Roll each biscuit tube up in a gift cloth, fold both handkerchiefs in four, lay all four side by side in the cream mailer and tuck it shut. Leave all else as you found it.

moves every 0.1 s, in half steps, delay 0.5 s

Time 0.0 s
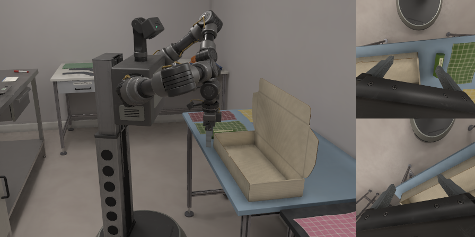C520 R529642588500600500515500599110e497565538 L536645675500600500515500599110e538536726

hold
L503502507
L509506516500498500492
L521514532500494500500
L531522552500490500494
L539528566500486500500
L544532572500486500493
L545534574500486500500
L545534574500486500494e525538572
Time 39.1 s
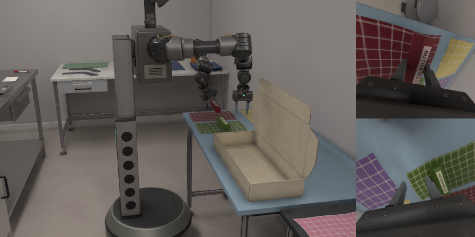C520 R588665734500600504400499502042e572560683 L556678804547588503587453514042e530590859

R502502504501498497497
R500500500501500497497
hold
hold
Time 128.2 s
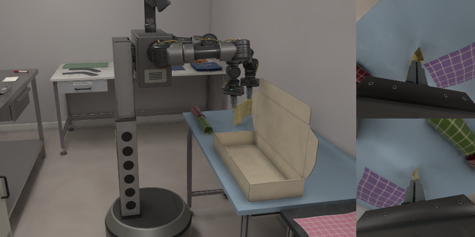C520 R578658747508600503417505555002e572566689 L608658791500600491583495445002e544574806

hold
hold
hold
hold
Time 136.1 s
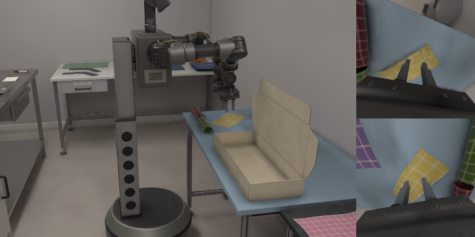C520 R575669766508599513405512472032e570565706 L570670804515599492595488529030e534576859

R520516515498466505500 L493516473495466504500e508516477
R519514514498466505500e494524527 L494514472495466504500e506516480
R519514514498466505503e491532526 L494514470494466502500
R518516512499466507500 L493514475494466502500
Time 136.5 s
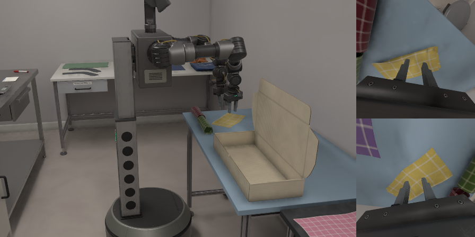C520 R579672769500599513414507449032e570567710 L569673798514599492586492551033e535580855

R519514514498468505500 L493516475495468504500
R515520513500474504500e486532534 L495520478497474503500
R511526510499480503503e485542526 L497526484496480502500
R506534504501488502503e491548515 L498534490
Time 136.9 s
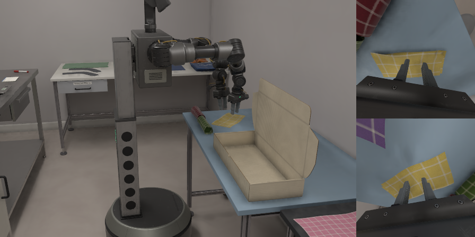C520 R583676772494599511429504430032e568570715 L568676793514599492571496570033e537584851

R502538499500496500500 L498538496500496500500
R500534500 L497534499
R500528500 L500528500
R500522500 L500522500
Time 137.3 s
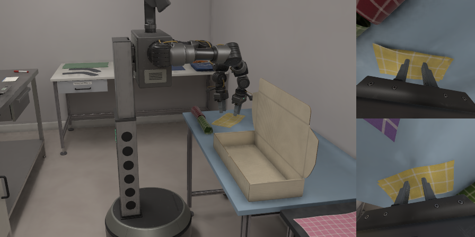C520 R586679775487599509445500417032e566576722 L567679788513599492555499583033e538588847

R499518498 L499516503
R500512500 L501510502
R500508500 L500508500
R500504500500500500497
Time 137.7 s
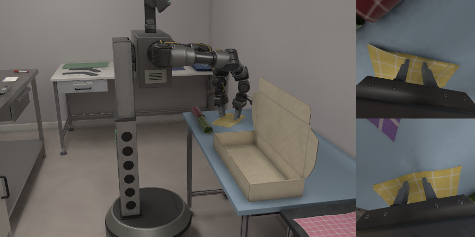C520 R587687775487599508447500415035e564585725 L566687787513599492552500585033e537594845

hold
L500504500
hold
hold
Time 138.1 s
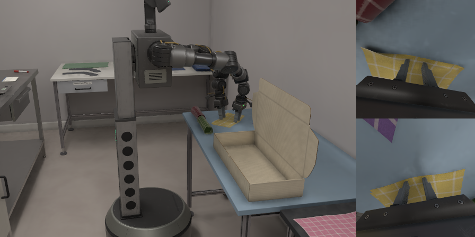C520 R587689775487599508447500415035e563587726 L567690787513599492552500585033e537596845

R500500500
R500496500500500500503
R496492502
R493490505501500502500
R487492510502500506500
R483496512506500508500
R484504509
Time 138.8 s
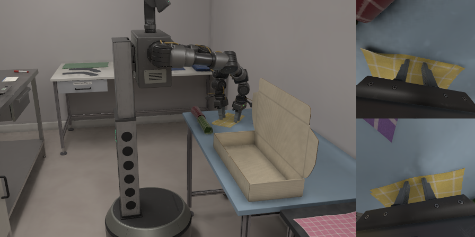C520 R587689775487599508447500415032e563587726 L566690787513599492552500585033e537596844

R493508503
R498510501
R500510500
hold
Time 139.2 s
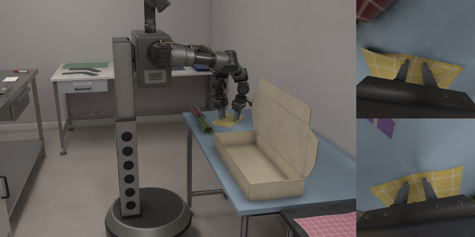C520 R585688776485599509447500415035e563586726 L566690787513599492552500585033e537596844

R500504500500500500497
R500504500500500500496
R500504500500500500509
hold
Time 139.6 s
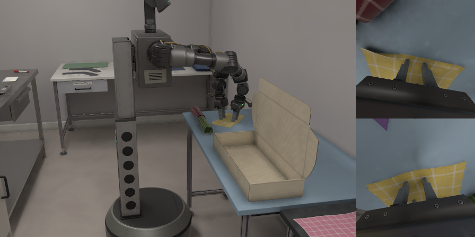C520 R583689777483598511447500415035e563587725 L566690787513599492552500585033e537596844

hold
hold
hold
R499504498501500502495 L500504500500500500497
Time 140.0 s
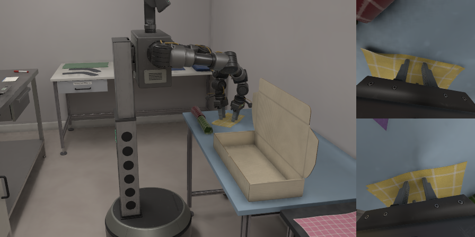C520 R583689777483598511447500415031e563588726 L566690787513599492552500585033e537596844

hold
L500506500500500500497
L500506500500500500497
hold
L500506500500500500490
hold
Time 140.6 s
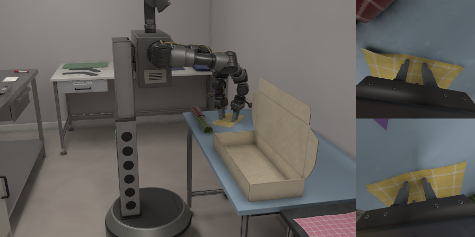C520 R583689777482598511447500415029e563588726 L566690787513599492552500585030e537596844

L498506501500500500509
hold
hold
hold
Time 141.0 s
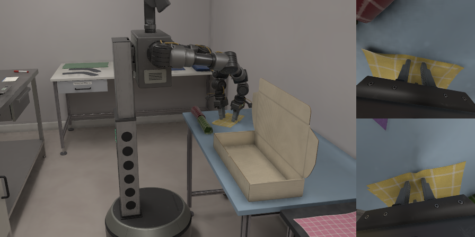C520 R583689777482598511447500415029e563588726 L566690787514599492553500585020e537596844

hold
R500504500500500500495 L500506500501500502495
hold
hold
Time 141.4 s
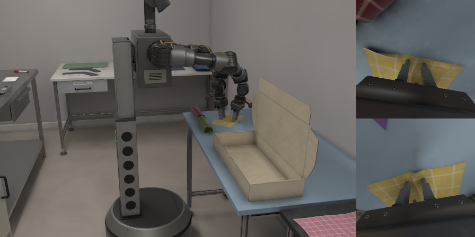C520 R583689777482598511447500415029e563588726 L566690787514599492553500585029e537596845

hold
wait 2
R502504499500500500495 L498506501500500500495
hold
hold
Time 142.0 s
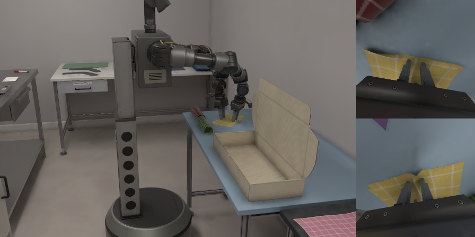C520 R583689777482598511447500415024e563588726 L566690787513599492553500585024e537596844

hold
R500504500500500500495 L501506502498500501495
hold
hold
hold
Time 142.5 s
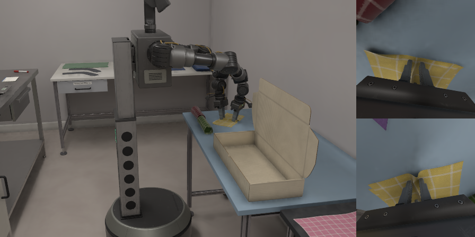C520 R583689777482598511447500415019e563588726 L566690787513599492553500585019e537596844

R502504499500500500495 L498506501500500500495
hold
hold
hold
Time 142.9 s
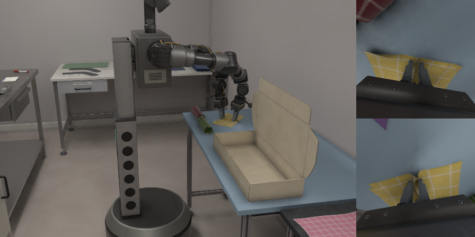C520 R583689777482598511447500415015e563588726 L566690787513599491553500585015e536596845

R499504498498500501497 L500506500501500502497
hold
R500504500500500500504
hold
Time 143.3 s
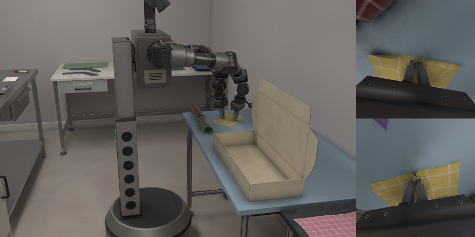C520 R583689777482598511447500415009e563588726 L566690787514599491553500585010e536596845

R502504499500500500497 L498506501500500500497
R501504497500500500497
hold
hold
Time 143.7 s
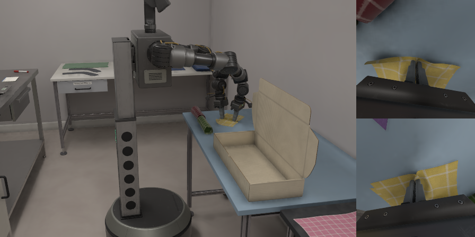C520 R583689777482598511447500415003e563588726 L566690787513599492553500585004e537596844

hold
R499504498498500501504 L501506502500500500504
hold
hold
